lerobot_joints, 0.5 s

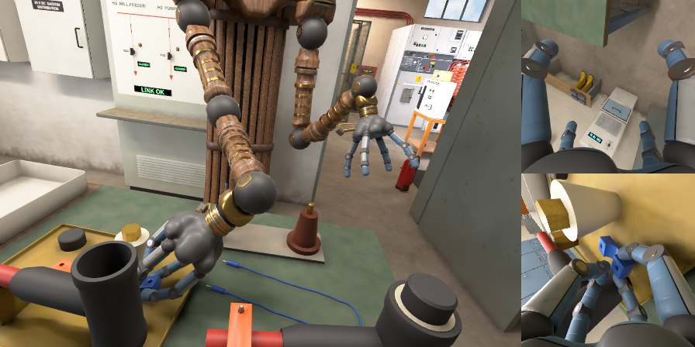R joints -18 48 24 43 -66 -89 -36, 847 -322 63, 3 -75 -67, 77 44 -46, 15, tips 0 -8 178, 38 -3 181, 0 27 182, -13 0 180. L joints 6 0 9 139 0 -107 20, 561 370 175, 50 13 -85, -68 -54 -49, 195, tips 0 110 179, 110 0 179, 0 -110 179, -110 0 179. Torso joints 463. Camera 1261 -216 497, -88 23 -43, 20 97 10
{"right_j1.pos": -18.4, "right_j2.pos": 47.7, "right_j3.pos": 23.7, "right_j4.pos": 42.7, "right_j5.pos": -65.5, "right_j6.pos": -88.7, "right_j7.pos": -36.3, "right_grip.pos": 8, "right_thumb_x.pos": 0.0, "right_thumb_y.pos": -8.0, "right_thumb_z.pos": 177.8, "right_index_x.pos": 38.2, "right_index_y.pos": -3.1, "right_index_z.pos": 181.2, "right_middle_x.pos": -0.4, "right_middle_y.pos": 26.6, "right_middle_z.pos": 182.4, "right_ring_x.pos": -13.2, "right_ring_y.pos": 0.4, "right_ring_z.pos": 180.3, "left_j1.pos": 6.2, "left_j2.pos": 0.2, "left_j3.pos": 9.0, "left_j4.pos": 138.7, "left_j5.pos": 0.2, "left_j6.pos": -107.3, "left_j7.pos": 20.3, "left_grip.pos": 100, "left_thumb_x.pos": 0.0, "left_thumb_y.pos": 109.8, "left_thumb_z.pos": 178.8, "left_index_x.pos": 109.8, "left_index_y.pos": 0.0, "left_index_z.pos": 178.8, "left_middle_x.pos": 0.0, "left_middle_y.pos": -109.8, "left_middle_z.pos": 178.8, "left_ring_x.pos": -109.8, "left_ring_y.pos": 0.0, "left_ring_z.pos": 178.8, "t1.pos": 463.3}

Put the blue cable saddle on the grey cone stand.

{"right_j1.pos": -19.7, "right_j2.pos": 45.2, "right_j3.pos": 23.8, "right_j4.pos": 48.4, "right_j5.pos": -63.9, "right_j6.pos": -88.2, "right_j7.pos": -40.9, "right_grip.pos": 0, "right_thumb_x.pos": 0.0, "right_thumb_y.pos": -8.1, "right_thumb_z.pos": 177.2, "right_index_x.pos": 33.6, "right_index_y.pos": -0.2, "right_index_z.pos": 179.8, "right_middle_x.pos": 3.1, "right_middle_y.pos": 21.8, "right_middle_z.pos": 180.5, "right_ring_x.pos": -7.0, "right_ring_y.pos": 0.0, "right_ring_z.pos": 177.8, "left_j1.pos": 6.2, "left_j2.pos": 0.2, "left_j3.pos": 9.0, "left_j4.pos": 138.8, "left_j5.pos": 0.3, "left_j6.pos": -107.3, "left_j7.pos": 20.3, "left_grip.pos": 100, "left_thumb_x.pos": 0.0, "left_thumb_y.pos": 109.8, "left_thumb_z.pos": 178.8, "left_index_x.pos": 109.9, "left_index_y.pos": 0.0, "left_index_z.pos": 178.8, "left_middle_x.pos": 0.0, "left_middle_y.pos": -109.9, "left_middle_z.pos": 178.8, "left_ring_x.pos": -109.9, "left_ring_y.pos": 0.0, "left_ring_z.pos": 178.8, "t1.pos": 463.3}
